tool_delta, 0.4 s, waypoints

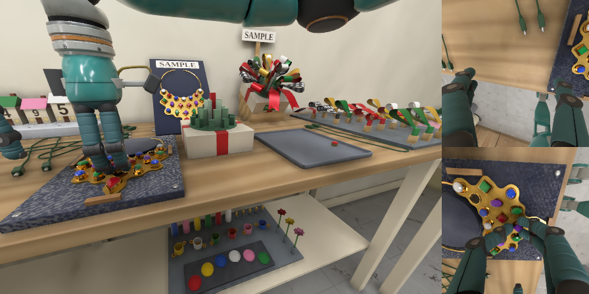R -167 118 226, 0 100 0, 39 0 -92, 7, tips 0 -12 145, 12 11 146, -12 12 146. L -335 59 163, -24 97 -7, 92 25 29, 126, tips 0 75 146, 12 -74 147, -12 -74 147. Base. Head -16 23. Camera 1009, 0 38 92, 100 0 0

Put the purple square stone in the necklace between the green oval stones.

R500500506500500500496t500503499i500499499m500499499 L500500500t500500499 B500500500
